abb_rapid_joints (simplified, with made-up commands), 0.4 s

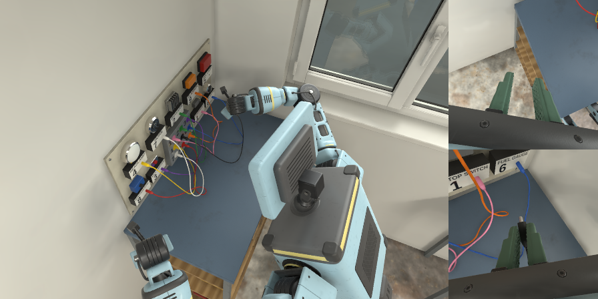R joints 158 51 -113 99 68 -98 55, 598 -422 236, 38 -58 -72, -37 -81 45, 11. L joints 153 62 -83 96 107 -96 5, 527 339 311, 35 -23 -91, -56 -83 0, 28. Torso joints 310. Base. Camera 177 586 1279, 25 -57 -78, -91 -42 1
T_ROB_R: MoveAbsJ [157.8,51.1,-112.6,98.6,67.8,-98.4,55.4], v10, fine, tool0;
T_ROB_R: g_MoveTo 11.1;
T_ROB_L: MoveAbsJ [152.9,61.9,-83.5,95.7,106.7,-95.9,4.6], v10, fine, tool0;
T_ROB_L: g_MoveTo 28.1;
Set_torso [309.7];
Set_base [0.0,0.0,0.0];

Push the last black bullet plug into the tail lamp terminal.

T_ROB_R: MoveAbsJ [153.1,52.6,-104.9,80.1,59.2,-86.1,20.8], v300, fine, tool0;
T_ROB_R: g_MoveTo 0.0;
T_ROB_L: MoveAbsJ [152.8,62.0,-83.5,95.7,106.7,-95.9,4.6], v10, fine, tool0;
Set_base [-0.1,0.0,0.0];
